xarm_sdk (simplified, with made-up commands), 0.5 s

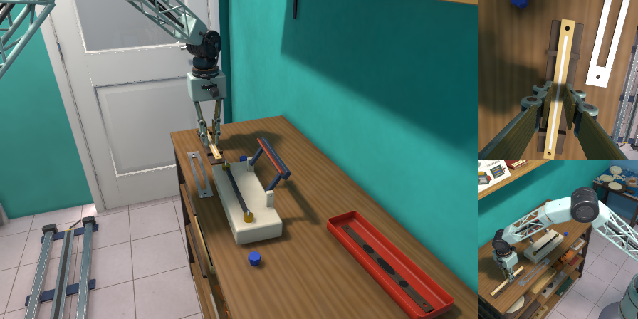R 768 500 40, 0 0 -100, -100 2 0, 21. Camera 540 -580 613, 25 82 -52, 95 -31 -2
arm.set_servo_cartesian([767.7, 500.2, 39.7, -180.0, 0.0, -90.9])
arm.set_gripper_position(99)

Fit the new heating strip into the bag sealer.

arm.set_servo_cartesian([767.1, 500.8, 69.9, -180.0, 0.1, -90.9])
arm.set_gripper_position(77)
